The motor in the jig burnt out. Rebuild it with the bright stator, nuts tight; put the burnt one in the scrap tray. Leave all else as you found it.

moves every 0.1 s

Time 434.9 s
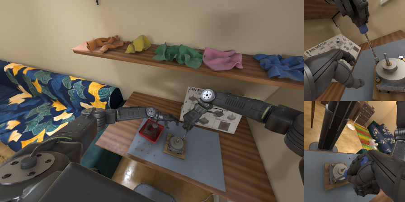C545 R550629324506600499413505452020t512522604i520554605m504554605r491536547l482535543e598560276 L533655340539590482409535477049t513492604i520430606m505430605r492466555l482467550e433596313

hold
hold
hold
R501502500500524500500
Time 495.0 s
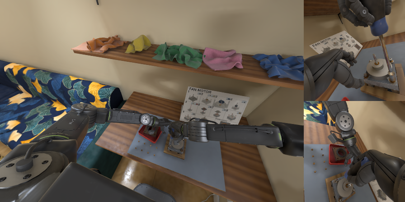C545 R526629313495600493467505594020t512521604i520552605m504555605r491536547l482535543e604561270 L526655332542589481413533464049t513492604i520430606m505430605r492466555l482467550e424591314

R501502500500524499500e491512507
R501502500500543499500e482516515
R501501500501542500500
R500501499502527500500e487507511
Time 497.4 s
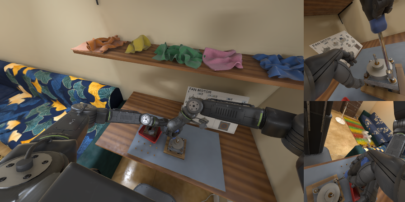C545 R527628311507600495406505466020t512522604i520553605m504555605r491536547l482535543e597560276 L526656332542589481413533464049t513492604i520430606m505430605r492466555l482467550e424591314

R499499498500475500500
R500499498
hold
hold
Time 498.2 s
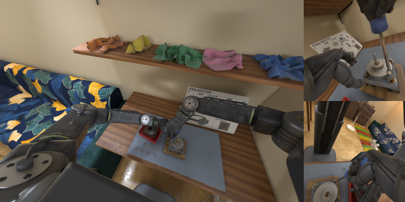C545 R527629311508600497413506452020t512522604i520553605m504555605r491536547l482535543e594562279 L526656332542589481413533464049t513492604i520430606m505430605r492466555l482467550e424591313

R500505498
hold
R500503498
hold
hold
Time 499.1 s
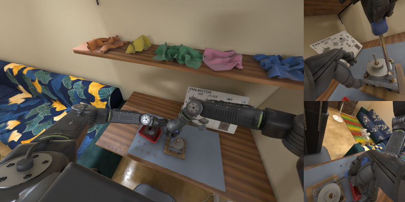C545 R526629312508600494402507483020t512522604i520553605m504555605r491536547l482535543e599560276 L526656332542589481413533464049t513492604i520430606m505430605r492466555l482467550e424591314

hold
R500502500500504501500
hold
hold
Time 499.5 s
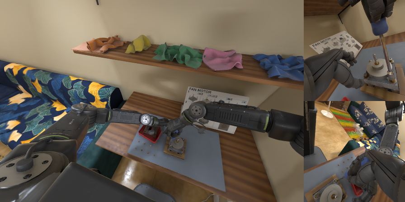C545 R526629312506600494400505493020t512521604i520552605m504555605r491536547l482535543e600559274 L526655332542589481413533464049t513492604i520430606m505430605r492466555l482467550e424591314

R500502499500521500500
R500503500500541499500e507477494
R500502499500544500500
R500502499500530501500
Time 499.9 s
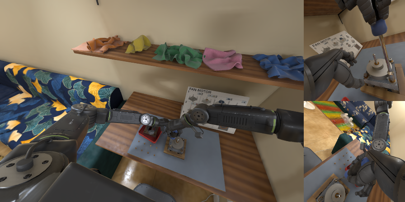C545 R526630312505600492403507524020t512522604i520553605m504555605r491536547l482535543e602554273 L526656332542589481413533464049t513492604i520430606m505430605r492466555l482467550e424591314

hold
hold
hold
R500502498
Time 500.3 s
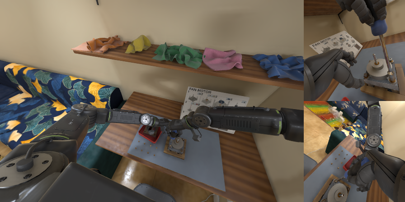C545 R526630312503600491407506535020t512522604i520553605m504555605r491536547l482535543e602551272 L526656332542589481413533464049t513492604i520430606m505430605r492466555l482467550e424591314

hold
R500502498501504500500
R501502499501518500500t503521493e499491500
R500503498500532500500e507504494
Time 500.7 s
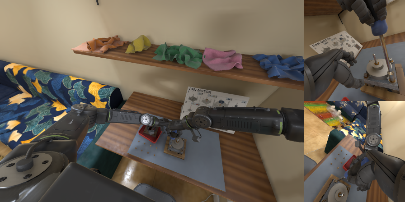C545 R526630312502600492409506540020t512522604i520553605m504555605r491536547l482535543e602550272 L526656332542589481413533464049t513492604i520430606m505430605r492466555l482467550e424591314

R500502499500540500500e511522490 Le501501500
R500502500501533501500
hold
hold
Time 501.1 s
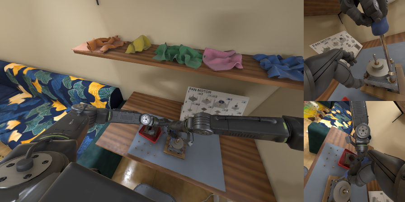C545 R526629312499600492429505570020t513522604i520553605m504555605r491536547l482535543e605556270 L526655332542589481413533464049t513492604i520430606m505430605r492466555l482467550e424591314

R500502500500503500500
hold
hold
R500503499500524499500
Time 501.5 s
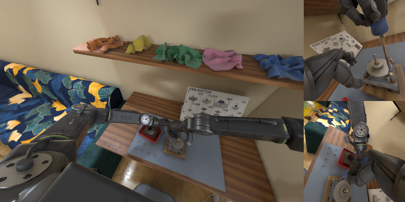C545 R526630312499600491430505572020t513522604i520553605m504555605r491536547l482535543e605556269 L526656332542589481413533464049t513492604i520430606m505430605r492466555l482467550e424591314

R501502500500545500500
R501501500501545500500
R501501501502529501500
hold
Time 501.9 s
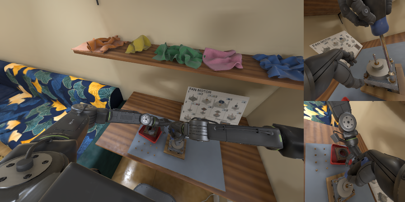C545 R526629313495600492464505593020t513522604i520553605m504555605r491536547l482535543e605564269 L526656332542589481413533464049t513492604i520430606m505430605r492466555l482467550e424591314

hold
hold
hold
R501502499500523500500t501521494e491509507
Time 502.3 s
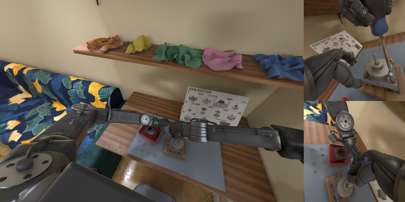C545 R526629313495600493467505594020t513522604i520553605m504555605r491536547l482535543e605565269 L526656332542589481413533464049t513492604i520430606m505430605r492466555l482467550e424591314

R501502499500543500500e481509517
R500501499501543500500
R500501500e485501514
Re492500507
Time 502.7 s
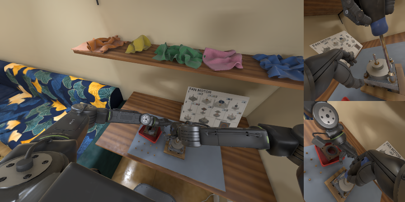C545 R526629313492600496506505600020t512522604i520553605m504555605r491536547l482535543e600567273 L526655332542589481413533464049t513492604i520430606m505430605r492466555l482467550e424591314

hold
hold
hold
R500498499500490500500e503484500
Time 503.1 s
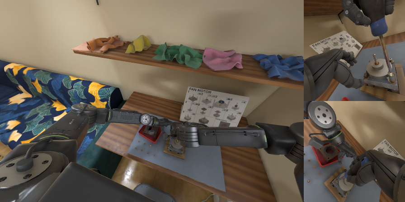C545 R526629313492600496508505600020t512521604i520553605m504555605r491536547l482535543e599567274 L526655332542589481413533464049t513492604i520430606m505430605r492466555l482467550e424591314

R500495499500481500500e508475497
R500495499500481500500e507477497
hold
hold
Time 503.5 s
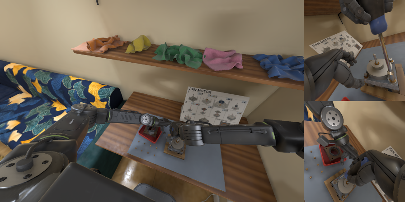C545 R526629313493600495491505599020t512522604i520553605m504555605r491536547l482535543e601561273 L526656332542589481413533464049t513492604i520430606m505430605r492466555l482467550e424591314

R500498498
hold
hold
R500495499t501518494i499491497m500491496 L506496496502503497500
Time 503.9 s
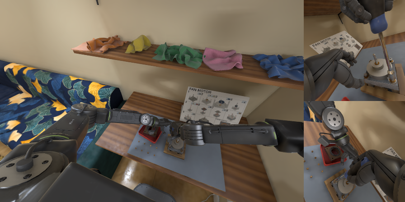C545 R526628313493600495490505599020t512522604i520553605m504555605r491536547l482535543e601560273 L526656332542589481413534464049t513492604i520430606m505430605r492466555l482467550e424591314

R500490499500499500500t501515496i499492498m500492497 L511492494503506495500
R501486498500497500500t501514496i499493498m500493497 L514490493504508493500
R502485497500493500500t500513497i499494498m501494498 L513490493504508492500
R506488497500484500500t500512497 L510493495
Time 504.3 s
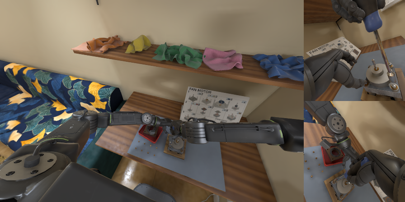C545 R526624312494600494485505599020t512521604i520553606m505555605r491536547l482535543e602558272 L530653330547586481413541472049t513492604i520430606m505430605r492466555l482467550e425597310

R509493496500473500500t500511497e516481484 L506496496502503496500
R514497494500460499500i499495498e517474481 L502498498
R516499492499451500500t500511498m499494498
R517498492499448500500t500510498
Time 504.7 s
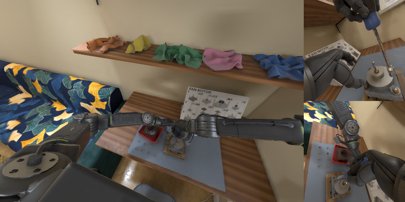C545 R530624310498600491444507583021t512521604i521553605m505555605r491536547l482535543e607551267 L531652330548586481414543475049t513492604i520430606m505430605r492466555l482467550e425600308

R516498493500450501500i499495499m500495498
R516497496501452501500t501510498e504490493
R516497496501452501500
R516498494500449502500
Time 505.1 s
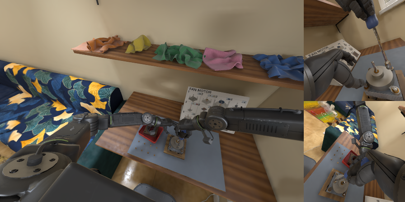C545 R536623309504600492409507542021t513521604i521553606m505555605r491536547l482535543e609544264 L531652330549585481414543474049t513492604i520430606m505430605r492466555l482467550e425599308

R517498491499445502500
R517499490499443502500
R516498490499444501500e491519513 L500499499
R514499491499450501500e488510515
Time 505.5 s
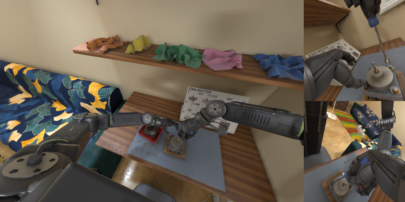C545 R542623306507600495402506482021t513521604i521553606m505555605r491536547l482535543e609554264 L531652330548586481414543474049t513492604i520430606m505430605r492466555l482467550e425599308

R511501493499461500500e487502516
R508505495499473500500e489502513
R505511497500484499500
R502512498500492499500
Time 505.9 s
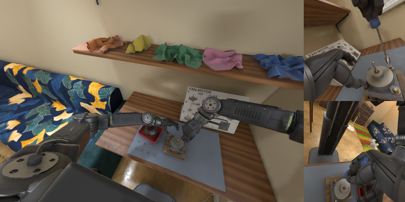C545 R544625305508600496412505453021t513521604i521553606m505555605r491536547l482535543e606555268 L531652330548585481414543474049t513492604i520430606m505430605r492466555l482467550e425599308

R501510498
hold
hold
hold
hold
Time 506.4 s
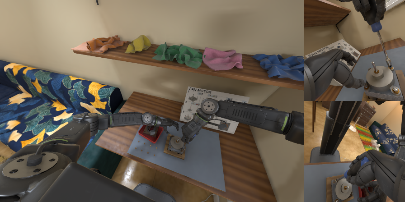C545 R545627305509600496413506452021t513521604i521553606m505555605r491536547l482535543e606557269 L531652330548585481414543474049t513492604i520430606m505430605r492466555l482467550e425599308

R498500500
R498501500500500501500
R498503500
R499504500500501501500
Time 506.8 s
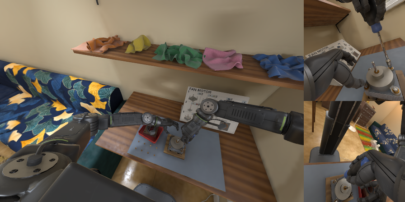C545 R544628305508600496413505452021t513521604i521553606m505555605r491536547l482535543e605557269 L531652330548585481414543474049t513492604i520430606m505430605r492466555l482467550e425599308

R499503499501508500500
R499501499501518500500
R499501499501538500500e516493482
R500501500501556500500
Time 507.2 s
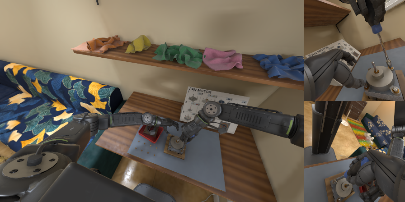C545 R544628306507600495403506475021t513521604i521553606m505555605r491536547l482535543e608557267 L531652330549585481414543474049t513492604i520430606m505430605r492466555l482467550e425599308

R500501500500565500500
R500501501501565501500e514472479
R500501500501561501500e506467488
R499501499501555502500e506485488
